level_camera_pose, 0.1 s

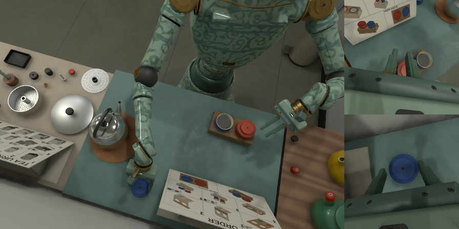R -86 969 37, -13 83 -54, -97 0 23, 71. L 382 786 222, -61 70 -37, -51 0 86, 19. Base. Camera 1019, 4 94 34, 100 -5 0
R479742259487583446403500523071 L595696306439570463449500586019 B500500500

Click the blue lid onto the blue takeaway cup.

R478747258487583446403500523071
